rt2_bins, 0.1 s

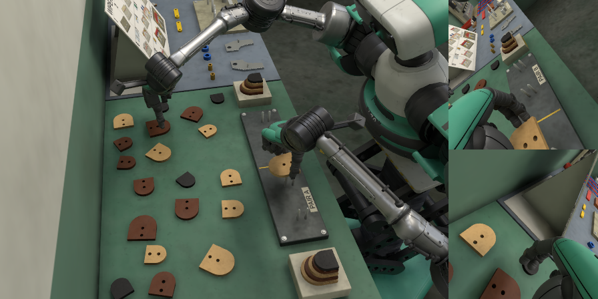R 665 -199 916, -1 -1 -100, 11 -99 0, 74, tips 15 2 124, 24 91 125, 7 92 125, -10 40 66, -22 39 59. L 417 81 948, 0 -1 -100, 2 100 -1, 56, tips 15 -8 125, 24 -78 125, 7 -79 125, -10 -41 60, -21 -40 55. Camera 711 658 1624, -18 -68 -71, -96 27 -1

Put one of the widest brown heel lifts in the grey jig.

0 129 128 122 128 129 125 58 128 128 128 128 128 128 128 128 128 128 128 128 128 128 128 127 130 124 127 127 123 147 128 128 128 128 128 128 128 128 128 128 128 128 128 128 128
